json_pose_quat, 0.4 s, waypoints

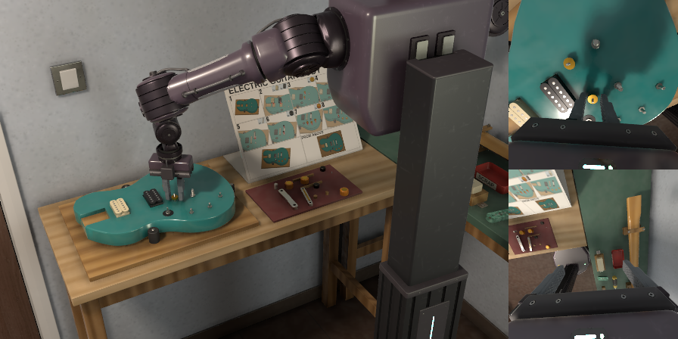R 378 -346 408, 0 0 -100, 0 -100 0, 110. L 439 428 83, 0 0 -100, -51 -86 0, 26. Base. Camera -990 733 1045, 80 -30 -52, -37 -93 -3
{"right": {"position": [0.378, -0.346, 0.408], "rotation": [0.000, -1.000, 0.000, 0.001], "gripper": 0.110}, "left": {"position": [0.439, 0.428, 0.083], "rotation": [0.001, -0.964, 0.266, 0.000], "gripper": 0.026}, "base": [0.000, 0.000, 0.000]}

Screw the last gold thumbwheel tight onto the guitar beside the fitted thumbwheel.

{"right": {"position": [0.377, -0.346, 0.409], "rotation": [0.000, -1.000, 0.000, 0.000]}, "left": {"position": [0.439, 0.429, 0.083], "rotation": [-0.001, -0.998, -0.058, -0.002], "gripper": 0.000}}
